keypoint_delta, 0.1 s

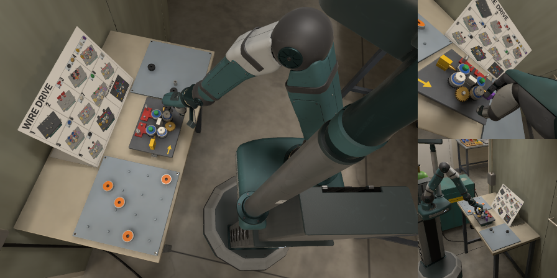R -81 844 469, 4 99 9, -91 0 41, 13, tips 15 27 124, 15 67 126, 6 43 74. Base. Camera 1827, 4 92 39, 100 -5 0

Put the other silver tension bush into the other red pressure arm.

R500499497496500502504500499t500500501i500500500m500500499 B509500500
